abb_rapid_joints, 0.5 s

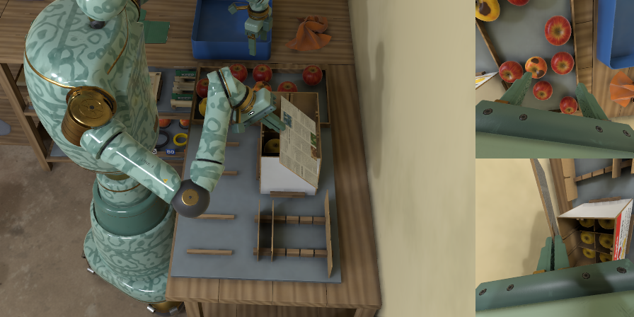R joints 69 31 -54 122 84 -133 22, 521 -135 333, 70 0 -72, -72 0 -70, 3. L joints 87 64 -88 105 118 -103 49, 452 346 204, 1 -1 -100, 39 92 0, 76. Torso joints 377. Base. Camera 483 -1120 1454, -5 61 -79, 100 5 -2
T_ROB_R: MoveAbsJ [68.5,31.0,-54.2,122.3,83.9,-133.2,22.2], vmax, fine, tool0;
T_ROB_R: g_MoveTo 2.7;
T_ROB_L: MoveAbsJ [87.4,64.5,-88.1,104.6,117.6,-102.9,49.1], vmax, fine, tool0;
T_ROB_L: g_MoveTo 76.1;
Set_torso [377.0];
Set_base [0.0,0.0,0.0];

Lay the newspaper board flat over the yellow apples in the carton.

T_ROB_R: MoveAbsJ [79.8,11.3,-61.5,101.7,96.6,-139.7,32.8], vmax, fine, tool0;
T_ROB_R: g_MoveTo 0.0;
T_ROB_L: MoveAbsJ [87.3,64.5,-88.0,104.6,117.6,-102.8,49.0], vmax, fine, tool0;
Set_base [-0.1,0.0,0.0];
